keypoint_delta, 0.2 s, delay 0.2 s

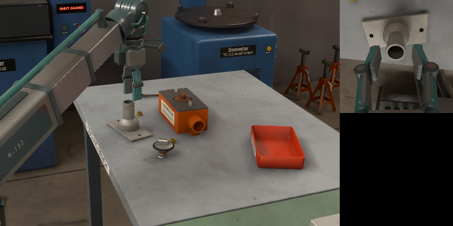R -98 516 1324, 0 100 0, 50 0 -86, 46. Base. Camera 635, 1 40 92, 100 -2 0

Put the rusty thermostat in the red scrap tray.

R557486527519500508480500493 B500500500
